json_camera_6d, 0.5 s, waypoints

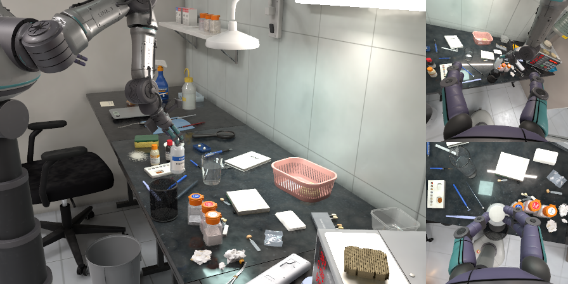R -98 -5 1104, 43 68 59, 58 29 -76, 14, tips 0 -13 96, 8 13 97, -8 11 97. L -361 -224 1117, 92 39 7, 5 5 -100, 83, tips 0 50 96, 8 -49 97, -8 -49 97. Camera 1354, 1 -94 -35
{"right": {"position": [-0.098, -0.005, 1.104], "rotation": [0.690, -0.671, 0.271, 0.582, 0.292, -0.759], "gripper": 0.014, "thumb": [0.000, -0.013, 0.096], "index": [0.008, 0.013, 0.097], "middle": [-0.008, 0.011, 0.097]}, "left": {"position": [-0.361, -0.224, 1.117], "rotation": [0.393, -0.919, -0.030, 0.052, 0.055, -0.997], "gripper": 0.083, "thumb": [0.000, 0.050, 0.096], "index": [0.008, -0.049, 0.097], "middle": [-0.008, -0.049, 0.097]}}

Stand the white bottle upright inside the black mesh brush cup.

{"right": {"position": [-0.131, 0.024, 1.107], "rotation": [0.691, -0.671, 0.271, 0.582, 0.292, -0.759], "gripper": 0.000, "thumb": [0.000, -0.005, 0.093], "index": [0.008, 0.005, 0.094], "middle": [-0.008, 0.006, 0.095]}, "left": {"position": [-0.361, -0.224, 1.116], "rotation": [0.393, -0.919, -0.030, 0.053, 0.055, -0.997], "gripper": 0.083, "thumb": [0.000, 0.050, 0.096], "index": [0.008, -0.049, 0.097], "middle": [-0.008, -0.049, 0.097]}}
